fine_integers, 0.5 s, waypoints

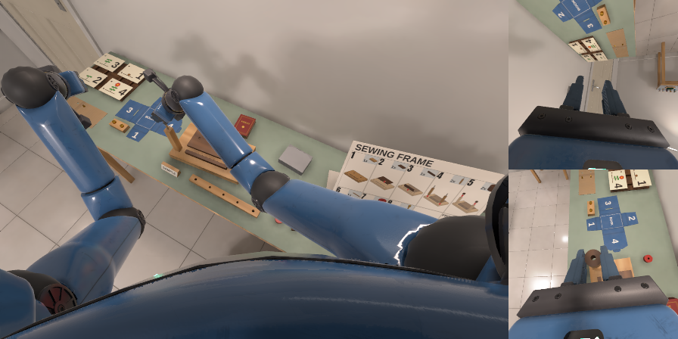R 629 234 239, 38 58 -72, 86 -50 4, 28. L 630 416 367, 72 26 -65, -34 94 0, 36. Base. Camera 94 -6 828, 45 -6 -89, -12 -99 0
62864,23385,23928,-22764,-13317,-9478,2773,63036,41648,36693,-3893,22447,1776,3621,0,0,0

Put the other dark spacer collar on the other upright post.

62814,23365,22889,-22762,-13320,-9470,1932,62999,41560,36750,-3887,22443,1780,3621,1,-8,0
